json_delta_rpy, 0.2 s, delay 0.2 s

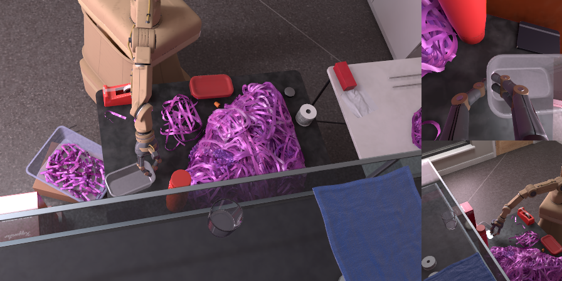R 503 -324 45, 54 -26 -80, -27 -96 13, 0, tips 0 -9 123, 10 6 124, -10 5 124. Camera 914 -679 1445, -24 38 -89, 66 74 14

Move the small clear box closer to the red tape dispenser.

{"arm": {"position": {"x": -20.5, "y": 9.8, "z": 0.3}, "rotation": {"roll": 0.0, "pitch": -0.1, "yaw": 7.3}}}
